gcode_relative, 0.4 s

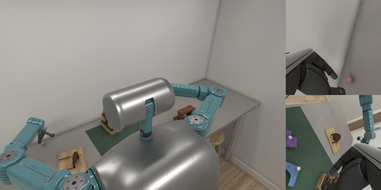R 449 -220 183, 39 0 -92, 1 100 0, 12, tips 15 28 124, 15 66 125, 7 44 74. L 725 288 68, 16 31 -94, -90 44 -1, 13, tips 15 -27 125, 15 -66 126, 6 -43 74. Base. Camera -260 271 844, 70 -50 -51, -58 -81 1

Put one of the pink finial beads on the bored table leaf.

T1 G91 G1 X0.0 Y0.0 Z0.0 A0.0 B0.0 C0.0 S11.5
T2 G91 G1 X15.1 Y-3.4 Z-22.7
